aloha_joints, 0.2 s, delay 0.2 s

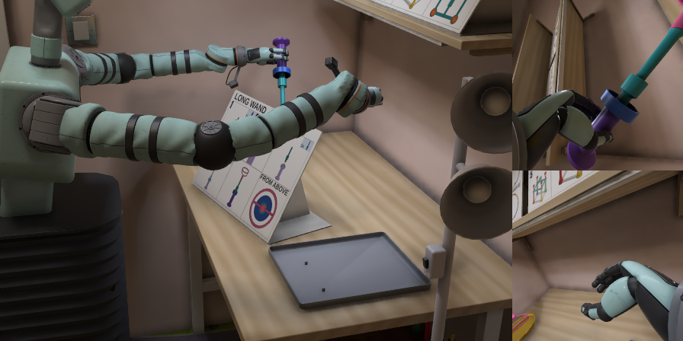R joints 84 49 -45 53 130 -56 42, 726 -147 1100, -2 88 -47, 100 2 0, 30, tips 13 18 104, 18 61 105, 3 61 105. L joints 49 68 -28 73 -24 0 43, 726 465 1051, 88 37 -29, -47 72 -51, 22, tips 13 -20 104, 19 -54 105, 4 -55 105. Torso joints 204. Base. Camera 155 -1522 1555, 22 89 -39, 97 -24 0
[0.853, 1.193, -0.495, 1.269, -0.423, 0.009, 0.753, 0.27, 0.013, -0.020, 0.104, 0.019, -0.054, 0.105, 0.004, -0.055, 0.105, 1.457, 0.848, -0.787, 0.923, 2.273, -0.982, 0.735, 0.38, 0.013, 0.018, 0.104, 0.018, 0.061, 0.105, 0.003, 0.061, 0.105, 0.204, 0.000, 0.000, 0.000]

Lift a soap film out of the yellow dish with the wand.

[0.937, 1.194, -0.600, 1.212, -0.232, -0.037, 0.929, 0.09, 0.020, -0.065, 0.080, 0.016, -0.024, 0.088, 0.004, -0.039, 0.097, 1.457, 0.848, -0.787, 0.923, 2.274, -0.982, 0.735, 0.38, 0.014, 0.018, 0.104, 0.017, 0.061, 0.105, 0.003, 0.061, 0.105, 0.204, 0.000, 0.000, 0.000]
